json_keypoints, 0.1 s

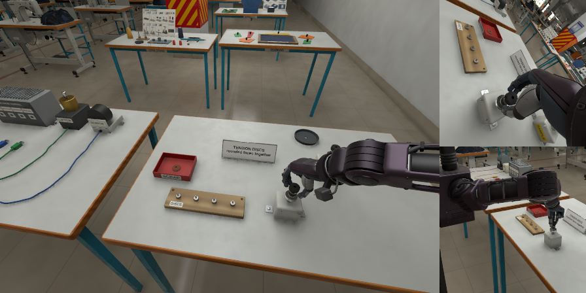R 456 -161 118, -1 -1 -100, 83 56 -1, 30, tips 12 18 104, 20 61 105, 5 61 106, -8 33 55, -18 33 49. Base. Camera 134 4 539, 74 7 -67, 9 -100 0
{"arm": {"points": [456.9, -160.0, 238.4, 434.9, -175.1, 118.7, 476.2, -147.4, 118.0], "thumb": [12.4, 18.4, 104.1], "index": [19.9, 60.6, 105.3], "middle": [5.4, 60.9, 105.8], "ring": [-8.1, 33.5, 54.7], "little": [-17.9, 32.5, 49.3]}, "base": [0.0, 0.0, 0.000]}

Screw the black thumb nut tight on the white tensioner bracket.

{"arm": {"points": [458.4, -160.6, 238.8, 442.9, -180.9, 119.0, 473.5, -141.7, 118.7], "thumb": [12.3, 18.4, 104.1], "index": [20.4, 60.5, 105.3], "middle": [5.4, 60.5, 105.8], "ring": [-8.2, 33.9, 55.3], "little": [-17.6, 32.4, 49.7]}, "base": [-0.1, -0.1, 0.000]}
